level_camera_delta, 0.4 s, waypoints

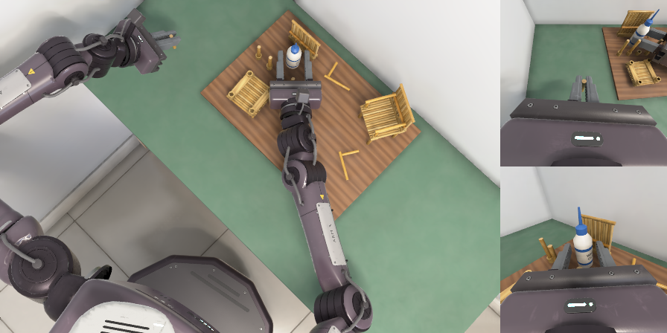R 103 1281 507, -1 18 98, 100 0 1, 48. L -163 1233 530, 61 65 45, 60 0 -80, 7. Base. Camera 1330, 0 98 20, 100 0 0

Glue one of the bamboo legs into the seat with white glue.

R500499499500500500480 L500500499500500500493
